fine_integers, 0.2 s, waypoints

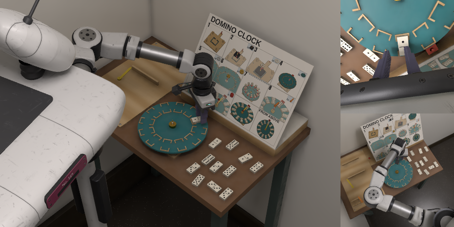R 707 -167 62, 0 0 -100, 66 75 0, 29. Base. Camera -527 -735 1422, 62 35 -70, 47 -88 -2
70699,-16683,6187,11033,29367,-25,2890,0,0,0

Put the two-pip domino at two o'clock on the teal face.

68395,-21001,6309,6801,30628,-16,3190,-19,-12,0
